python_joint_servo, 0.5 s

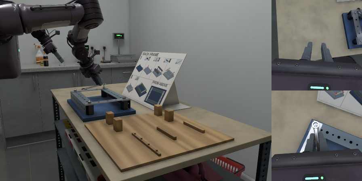R joints 100 -2 -105 90 -59 -22 -27, 508 160 104, 51 27 -82, 47 -88 0, 12. L joints 57 134 -56 136 -42 18 -78, 361 430 215, 56 -11 -82, -20 -98 0, 24. Torso joints 721. Base. Camera 148 -998 309, 44 87 -20, 89 -45 -1
right.servo_j([1.742, -0.034, -1.830, 1.576, -1.031, -0.387, -0.477])
right.gripper.move(0.012)
left.servo_j([0.986, 2.342, -0.984, 2.375, -0.727, 0.306, -1.361])
left.gripper.move(0.024)
torso.move(0.721)
base.move(0.000, 0.000, 0.000)

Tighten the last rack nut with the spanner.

right.servo_j([1.770, 0.135, -1.848, 1.706, -0.935, -0.342, -0.649])
right.gripper.move(0.000)
left.servo_j([0.986, 2.342, -0.980, 2.378, -0.728, 0.304, -1.357])
